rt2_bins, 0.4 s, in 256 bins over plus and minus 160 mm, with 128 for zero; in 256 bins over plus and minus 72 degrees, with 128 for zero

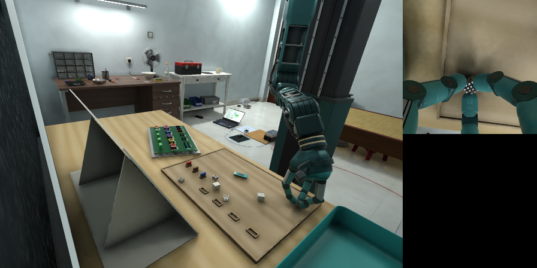R 229 292 30, 0 0 -100, -10 -100 0, 12, tips 0 -14 152, 11 7 152, -14 8 153. Base. Camera 681 582 400, -40 -83 -39, -91 41 7

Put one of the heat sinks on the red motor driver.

0 141 106 160 128 128 120 255 128 128 127 127 128 127 129 127 127 128 128 128
